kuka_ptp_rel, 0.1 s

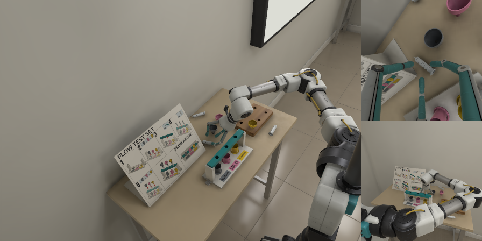R joints 97 58 -90 112 -110 70 47, 610 -185 59, 50 10 -86, -84 -16 -51, 45, tips 0 -29 200, 26 15 199, -25 14 200. Torso joints 301. Base. Camera 106 629 1133, 47 -54 -69, -82 -57 -11

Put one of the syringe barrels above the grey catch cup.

PTP_REL {A1 -0.65, A2 -0.09, A3 -0.18, A4 -0.12, A5 -0.66, A6 -0.53, A7 0.19}
GRIP(38.7)
SET_thumb({thumb_x 0.0, thumb_y 1.9, thumb_z 0.0})
SET_index({index_x -2.9, index_y -1.5, index_z 0.0})
